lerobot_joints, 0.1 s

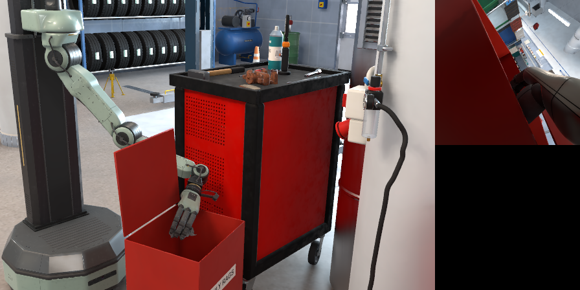R joints -33 35 37 -62 -85 81, 665 131 445, -2 -53 -85, 73 -59 34, 63, tips 18 15 149, 27 98 150, 5 97 150, -16 94 145. Torso joints 339. Camera 1932 -910 1322, -68 66 -31, 69 72 2
{"j1.pos": -32.7, "j2.pos": 35.4, "j3.pos": 37.0, "j4.pos": -62.0, "j5.pos": -85.3, "j6.pos": 80.6, "grip.pos": 55, "thumb_x.pos": 17.8, "thumb_y.pos": 15.3, "thumb_z.pos": 148.7, "index_x.pos": 27.3, "index_y.pos": 98.1, "index_z.pos": 150.1, "middle_x.pos": 5.1, "middle_y.pos": 96.7, "middle_z.pos": 149.9, "ring_x.pos": -16.3, "ring_y.pos": 94.0, "ring_z.pos": 145.4, "t1.pos": 339.0}

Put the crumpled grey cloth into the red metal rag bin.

{"j1.pos": -32.7, "j2.pos": 35.4, "j3.pos": 36.9, "j4.pos": -62.0, "j5.pos": -85.3, "j6.pos": 80.6, "grip.pos": 70, "thumb_x.pos": 19.4, "thumb_y.pos": 6.2, "thumb_z.pos": 148.7, "index_x.pos": 27.3, "index_y.pos": 106.5, "index_z.pos": 150.0, "middle_x.pos": 5.2, "middle_y.pos": 105.0, "middle_z.pos": 149.7, "ring_x.pos": -16.3, "ring_y.pos": 104.8, "ring_z.pos": 145.3, "t1.pos": 339.1}
